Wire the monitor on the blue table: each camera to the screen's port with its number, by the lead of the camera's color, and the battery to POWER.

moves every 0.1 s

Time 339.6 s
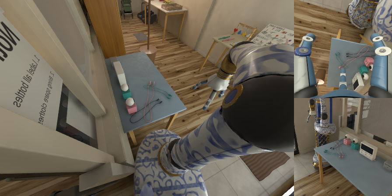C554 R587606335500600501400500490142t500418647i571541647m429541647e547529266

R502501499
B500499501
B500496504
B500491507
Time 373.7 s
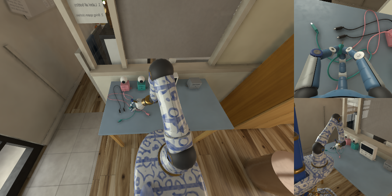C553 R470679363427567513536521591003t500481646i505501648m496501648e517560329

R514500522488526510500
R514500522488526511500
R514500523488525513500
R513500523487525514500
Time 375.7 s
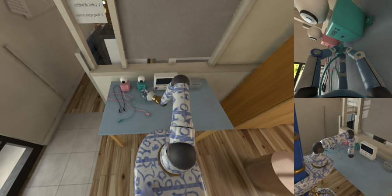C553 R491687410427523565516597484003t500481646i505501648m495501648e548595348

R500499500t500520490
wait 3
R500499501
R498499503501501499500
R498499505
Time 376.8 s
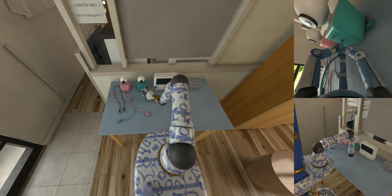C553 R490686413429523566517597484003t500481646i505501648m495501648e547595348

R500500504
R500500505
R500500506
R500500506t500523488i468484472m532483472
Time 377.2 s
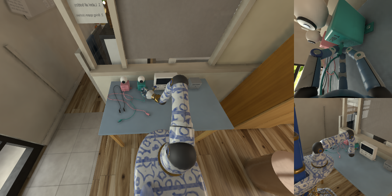C553 R490686415428523566517597484003t500481646i505501648m495501648e547596348

R500499508t500525485i466482468m535482467
R499499509t500528483i463481464m537480463
R499500510
R500500510t500527484i464480464
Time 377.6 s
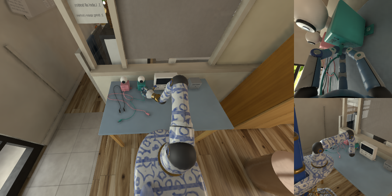C553 R490686417428523566517597484002t500482645i504502647m495501648e547596349

hold
hold
R499499504
R499499501
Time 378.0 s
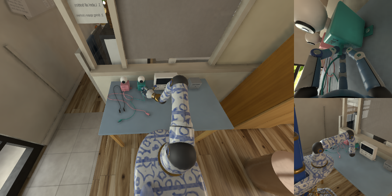C553 R490686417428523566517597484002t500482645i504502647m495501648e547596349

R499499500
R499499499
R500499499m537480463
hold
hold
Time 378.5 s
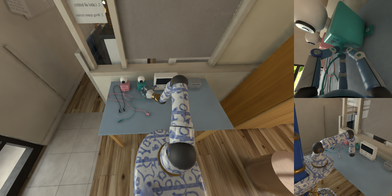C553 R490686417429523566517597484002t500482645i505502648m496501648e547596348

Rt500498498i487494490m514493489
Rt500487500i502502499m497503499
Rt500487499
Rt500485499
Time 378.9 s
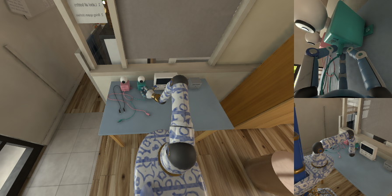C553 R490686416429523566517597484012t500472645i507503647m493503647e547596348

Rt500498501
R500500500t500504502
Rt500508502m501500500
Ri500500499
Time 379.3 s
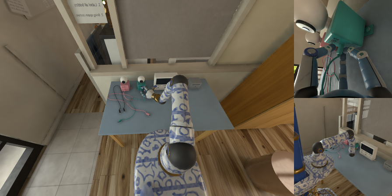C553 R490686417429523566517597484014t500472646i507504647m492504647e547596348

hold
hold
R503500498
R508499496i499500500
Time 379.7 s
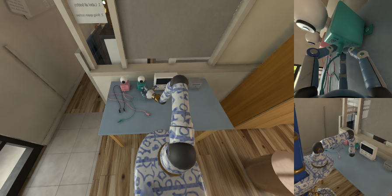C553 R491686416429523566517597484013t500474646i507504646m492504647e547596348

R518492492e506490497
R525483487501499498500
R521468484505495491500
R512459483509490483500
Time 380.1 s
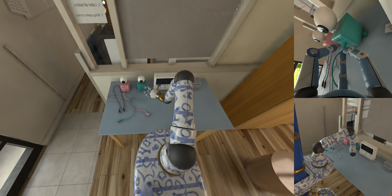C553 R500676410428527564527596490013t500474646i507504646m492504647e550586345

R497468477511486478500
R485482471512484476500
R480494470513483477500
R480500472513481478500
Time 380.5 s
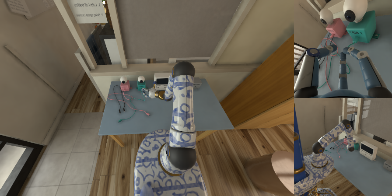C553 R494670398426541554557580517013t500474646i507504646m492504647e542569338

R481501474513480479500
R482502475513479480500
R482502475513478481500
R482501477513477483500
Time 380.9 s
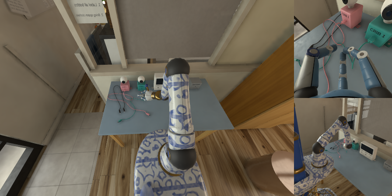C553 R486671387425553540566554552013t500474646i507504646m492504647e533562334

R483502477513476484500
R483502477513476486500
R483502477512475487500
R483501477512474488500
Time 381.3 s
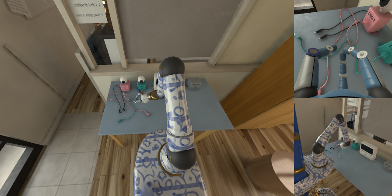C553 R479673376426563524550528582013t500474646i507504646m492504647e526559330

R483502477512474490500
R483502476513473492500
R482502476513472493500
R481502475512472494500
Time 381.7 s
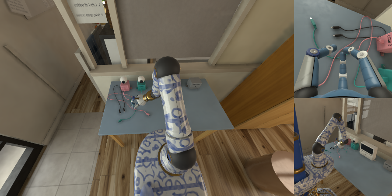C553 R471674365428569507515505599013t500474646i507504646m492504647e521557327

R480503474511471496500
R480504473511471497500
R479506470511472499500e483503497
R477508468511473501500
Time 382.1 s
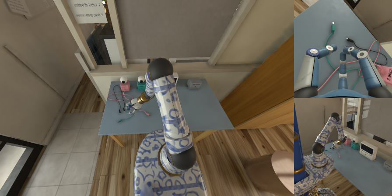C553 R462676352431571489472487595013t500474646i507504646m492504647e515557326

R478511470509477502500
R481513474506483501500
R487510482503490501500
R494505491
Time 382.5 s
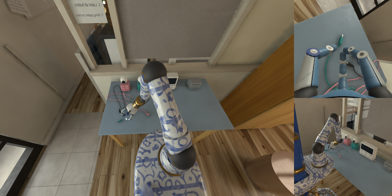C553 R455681342433571480453479585013t500474646i507504646m492504647e510561326

R499502496
hold
R500500500
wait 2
R495502500
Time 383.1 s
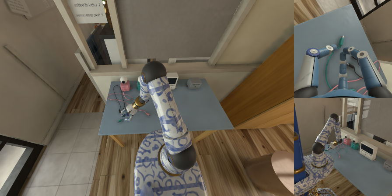C553 R455681341433571480453479586013t500474646i507504646m492504647e509561327

R490506500
R484510500500501499500
R482512499
R484514497
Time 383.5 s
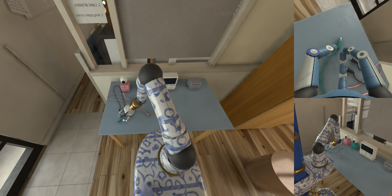C553 R449685341433572480453480586013t500474646i507504646m492504647e506565328

R488514497
R493511497
R497507497
hold
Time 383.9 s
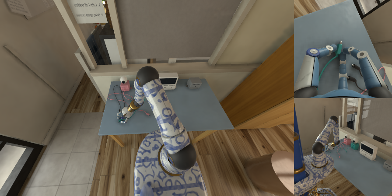C553 R445690340433572480453480586013t500474646i507504646m492504647e503569330

R500501500t500499500
Rt500499501
Rt500498501
Rt500501500i498499500m504498499
Rt500504500i496498500
R499501501
hold
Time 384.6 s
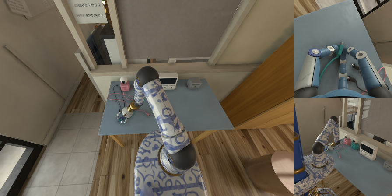C553 R445691340433572480453480586009t500478646i506503648m493503648e503569330

Rt500504500m503499499
Rt500504499i492496496m508496496
R500500500t500514493i479488484m522488484
R500496500t500524487i468482471m532482471
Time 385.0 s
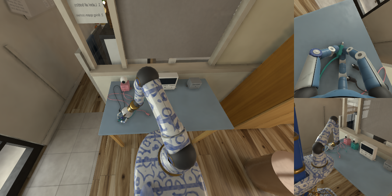C553 R445690340433572481453480586005t500480645i505502647m494501647e503569330

R501490501499501500500t500524486i467482469m533483469
R510479507498505499500t500518491i474486479m527487479
R521472514496511499500
R533478521493518499500t500519490i473486477m528486477
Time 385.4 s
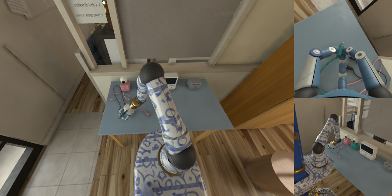C553 R451681344432572485464484592004t500481645i505501646m495501646e507562327

R541490528490524499500t500522488i470484473m531484473e521491501
R542497529488527500500t500521489i471484474m530485474
R539499527488528502500t500522488i470484473m531484473
R537500525488528503500t500524486i467483469m533483469
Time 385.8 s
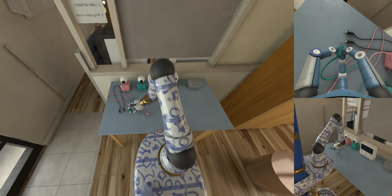C553 R469680357428570501504502600003t500481645i505501646m495501646e517559328

R534500522488526504500t500525485i466482467m534482467
R533500522488526506500
R532499522488527507500
R531499521488526508500
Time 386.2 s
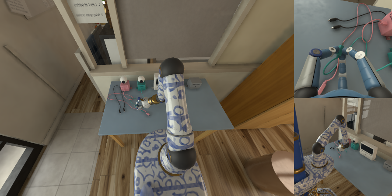C553 R483679367426565518541522589003t500481645i504501646m495501646e527561332

R530500519487525510500
R530500520487525512500
R531500521487524513500
R530500520487523514500
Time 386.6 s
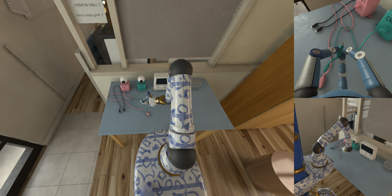C553 R496679377424556533562547562003t500481645i504501646m495501646e537565335

R530500520487522515500
R531500521487521516500
R532500522487521517500
R532500522487520518500
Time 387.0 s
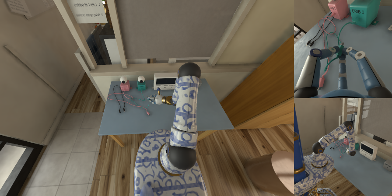C553 R510679386424546547562573529003t500481645i504501646m495501646e549570338

R534500523487519520500
R536500524487518521500e528521504
R537501526488517522500e527523503
R536506531488515522500
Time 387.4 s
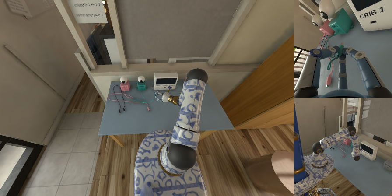C553 R525679398425532558539592499003t500481645i504501646m495501646e562579340

R534511536488513522500
R522515534491510517500
R510518529494507511500
R502513518498504505500
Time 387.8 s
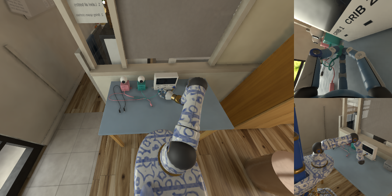C553 R534685412426523564516597484003t500481645i504501646m495501646e569594342

R500507509500502502500
R500502503t500523488i468483471m532484471
Rt500517492i474486479m526487479
hold
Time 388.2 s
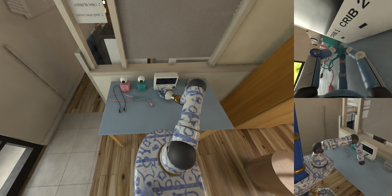C553 R534686413427522565515598484003t500481645i504501646m495501646e570597343

hold
Rt500518491
hold
hold
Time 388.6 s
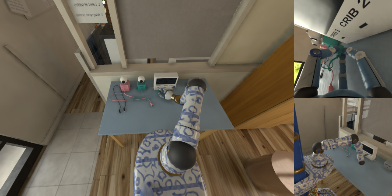C553 R534686413427522565515598484004t500481645i505501646m495501646e570597343

hold
R499500501501500499500
R498500503502499499500
R498501505503499499500
R499501506503499499500
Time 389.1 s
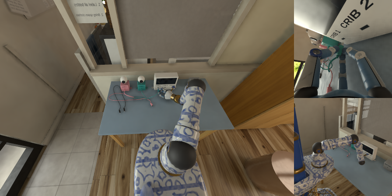C553 R533686414427521565517598487004t500481645i505501646m495501646e569598343

R499500505502500499500
R499500504501500499500
R499500504
R500500505
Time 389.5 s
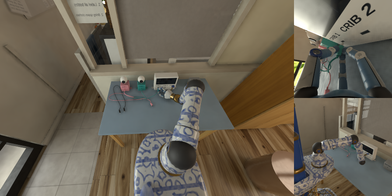C553 R533686417427521565518598489004t500481645i505501646m495501646e569599344

R500499505
R500499505
R499500506t500519490i473486477m528486477
R499500508t500522488i470484473m531485473
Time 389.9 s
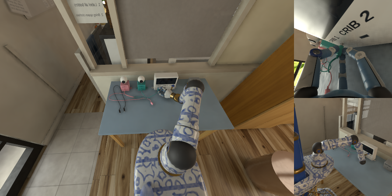C553 R533686418427521565518598489003t500481645i504501646m494501646e568600344

R499500509t500524486i468483469m534483469
R499500510t500525485i467482467m535482467
R499500510
R499500508
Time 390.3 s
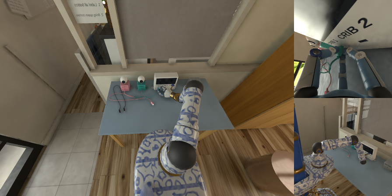C553 R533686420426521564518598489003t500482644i504502646m494501646e568601344

hold
R499499504
R499499502
R499500500
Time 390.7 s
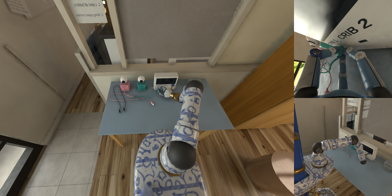C553 R533686420426521564518598489002t500482644i504502646m495501646e568601344

R499499499
R499499499
Rt500522488i469483471m532483470
Rt500523487i468482469m533482469
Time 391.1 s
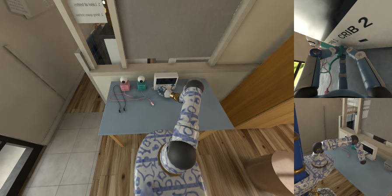C553 R533686420427521565518598489003t500482644i504502646m495501646e568601344

Rt500524486i466481467m534482467
Rt500507496i481490486m520490486
Rt500488499i503502500m498503500
Rt500486499
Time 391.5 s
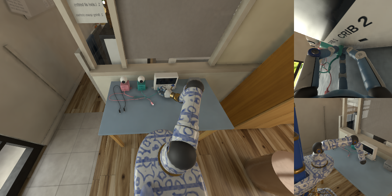C553 R533686419427521565518598489008t500477644i506502646m494502647e568601344

Rt500487498i502502500
Rt500495501m500501500
Rt500503502
Rt500506503i499500500
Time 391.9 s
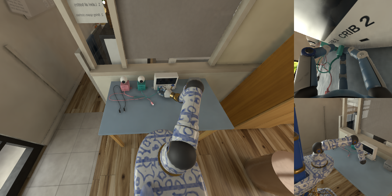C553 R532686420427521565518598489015t500470645i507504647m492504647e568600344

Rt500506502
hold
hold
Rt500500501
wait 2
R503500498
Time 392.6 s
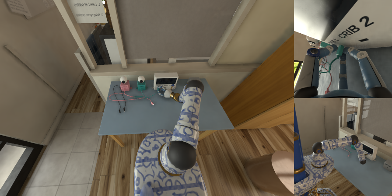C553 R533686420427521565518598489013t500474647i507504647m492504647e568600344

R508499496
R517494491
R524487488501499499500e508487494
R521481488505497490500m502499499e500476495
